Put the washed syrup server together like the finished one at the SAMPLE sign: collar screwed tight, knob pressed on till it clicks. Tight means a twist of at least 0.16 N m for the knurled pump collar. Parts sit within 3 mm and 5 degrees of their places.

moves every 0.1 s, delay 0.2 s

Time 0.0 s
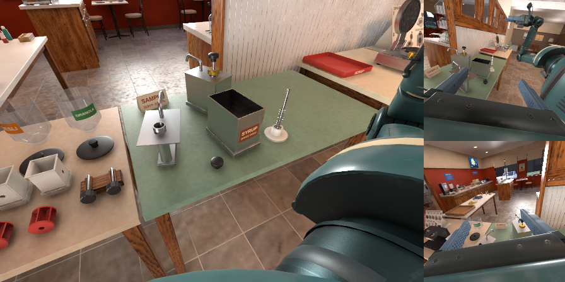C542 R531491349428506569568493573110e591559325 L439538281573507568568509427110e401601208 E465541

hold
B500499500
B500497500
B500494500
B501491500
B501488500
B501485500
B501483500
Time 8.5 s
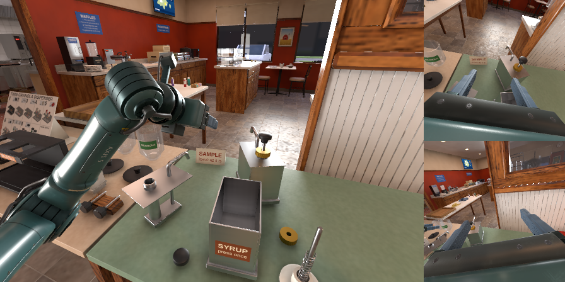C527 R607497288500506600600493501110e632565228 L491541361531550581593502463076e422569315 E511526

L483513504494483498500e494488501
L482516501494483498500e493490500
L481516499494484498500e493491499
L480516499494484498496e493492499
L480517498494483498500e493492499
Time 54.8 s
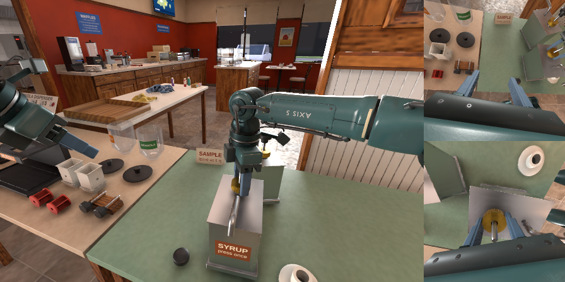C527 R518581348500600500511500401046e571524295 L433549337529580553588500453065e369544263 E511526

R500500500500525500500
R500500500499520500500
R500500500500512500500
hold
hold
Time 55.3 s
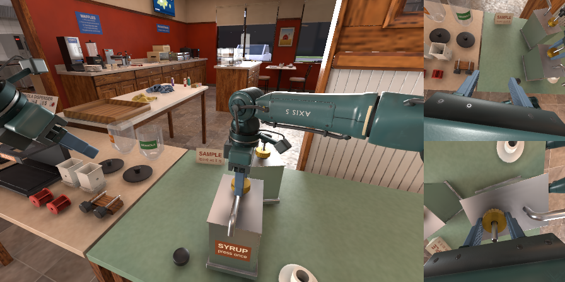C527 R518581348500600500466500406046e570523295 L433549337529580553588500453065e369544263 E511526

R500500500500501500512
hold
hold
hold
R500500500500498500500
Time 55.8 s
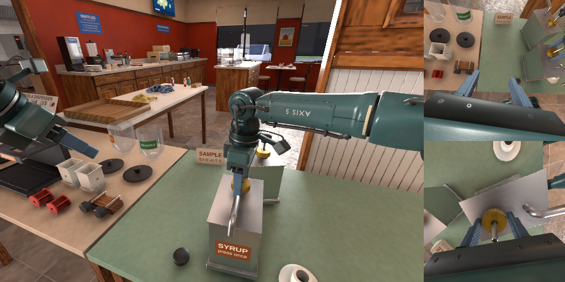C527 R518581348500600500462500407058e570522294 L433549337529580553588500453065e369544263 E511526

R500500500500489500500
R500500500499478500500
R500500500499469500500
R500500500500463500500
R501500500500461500500
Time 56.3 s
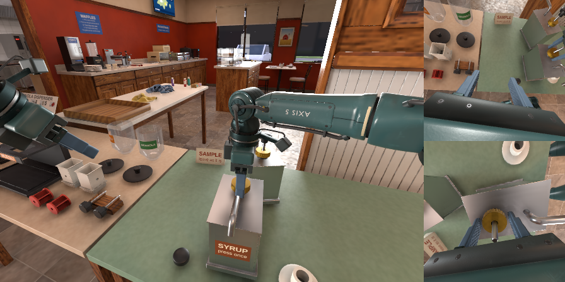C527 R518581348500600500485500401058e570523295 L433549337529580553588500453065e369544263 E511526

R500500500500461500500
R500500500500464500500
R500500500500469500500
R500500500500482500500
hold
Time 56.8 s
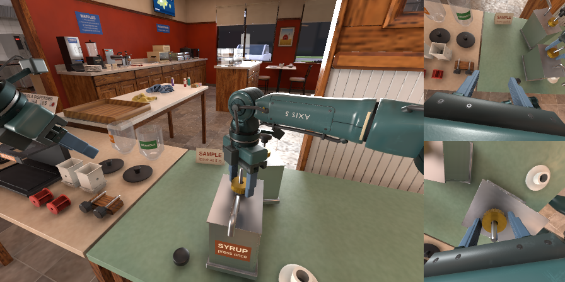C527 R518581348500600500553500415058e571526295 L433549337529580553588500453065e369544263 E511526

hold
R500500500500500500460
R500500500500500500460
R500500500500500500460
R500500500500500500490
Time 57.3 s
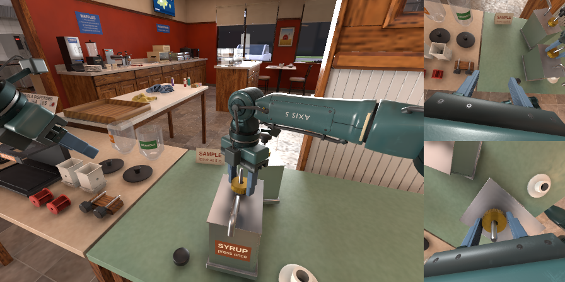C527 R518581348500600500562500421048e571526295 L433549337529580553588500453065e369544263 E511526

R500500500500501500490
R500500500500507500490
R500500500500514500500
R500500500500518500500
R500500500500517500500
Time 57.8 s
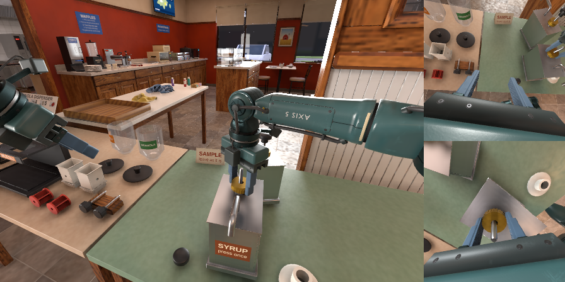C527 R518581348500600500557500418048e571526295 L433549337529580553588500453065e369544263 E511526

R501500500500511500500
R500500500500505500500
hold
hold
R500500500500501500512
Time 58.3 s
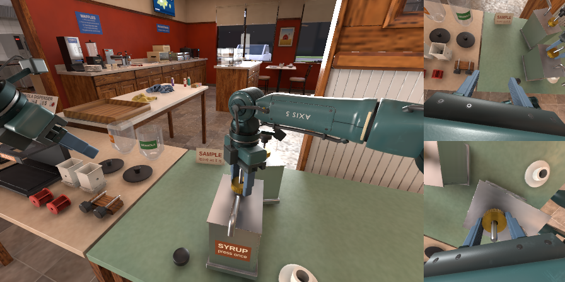C527 R518581348500600500541500409048e571526295 L433549337529580553588500453065e369544263 E511526

hold
hold
hold
hold
hold
R500490500 L507508502
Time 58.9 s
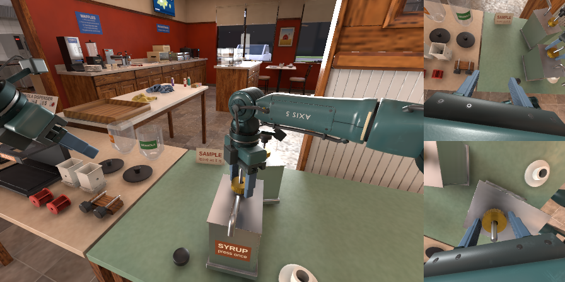C527 R518581348500600500540500409059e571525295 L433549337529580553588500453065e369544263 E511526

R501478500 L514517505499501500500
R503468499500498499500 L522525508499502500500
R508463497501496498500 L528531510499502501500
R515463493502491496500 L530535510499502501500
R523465489503487494503 L532537510499503501500
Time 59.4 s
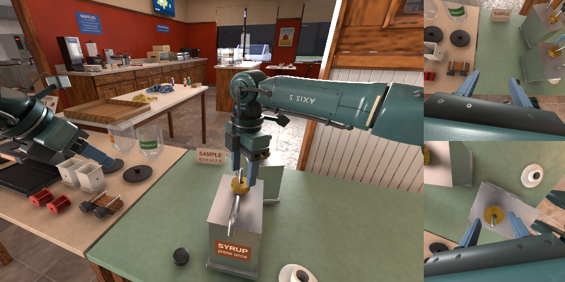C527 R519571347501600501542500409059e571522294 L440557339529580552587500451065e370544266 E511526

R528469486504485493500 L532537507499503501500e510501522
R531473485504484493500 L532538502499503500500e510501521
R533480484505484495500 L530538497499503500500e510504519
R535487483507485496500 L529539493499503501500
R538494482507485497500 L528538488499503501500
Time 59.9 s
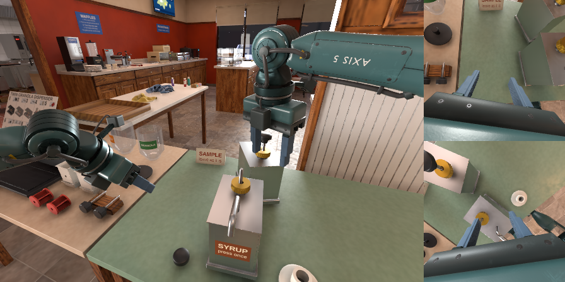C527 R535553339511599512567501426062e584510285 L460580342531582548584500446065e376545281 E511526

R538497481507485497500e543500471 L527538483499503501500
R539499480507485497500e542503468 L525539479499503501500
R539499480507485497500e541507465 L524537478499503501500
R538499480507485497500 L522534479499503501500
R538498480507485497500 L519530482
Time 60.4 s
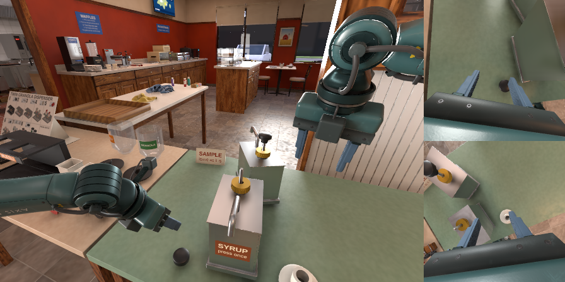C527 R556551329511595530586506449062e608511268 L474601333533584544580500441065e383552291 E511526

R538498480507484497500 L514522487499502500500
R538499480507485497503 L509514491
R539499480507485497500 L504507496
R538498480507485497500
R538498480507485496500
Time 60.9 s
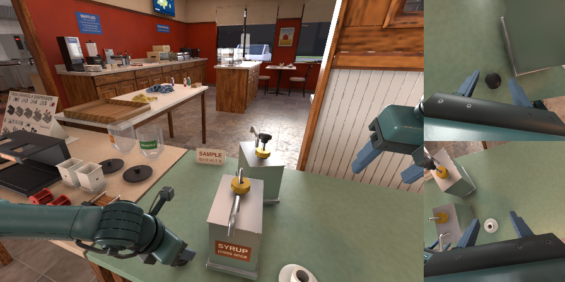C527 R575550319506589544596507474065e624520249 L481612327534584542579499438065e388557296 E511526

R537498480508485497500
R534499481507485497500
R531499483506487497500
R524499487504490498500 L500500500
R516499491503493499500
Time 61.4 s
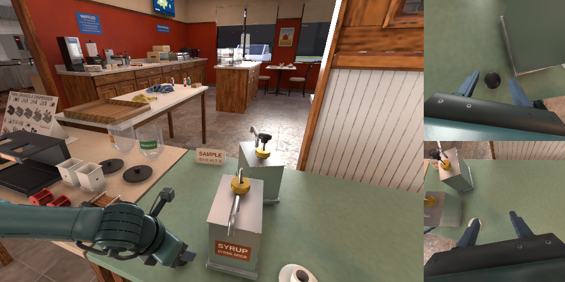C527 R595549308497582557600502503065e634537223 L481612327534584542579499438065e388558296 E511526

R508500496
hold
hold
L500506500500500501497
L500513500500500501492
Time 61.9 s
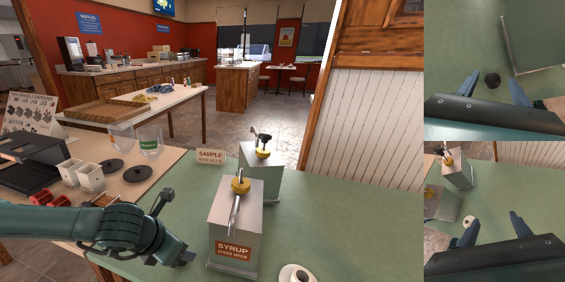C527 R602549305493580560599500511065e634543213 L481612327534584542579499438065e388558296 E511526

L500518500500500500500
L500518500500500500497
L500516500
L500513500e501502501
L500507500
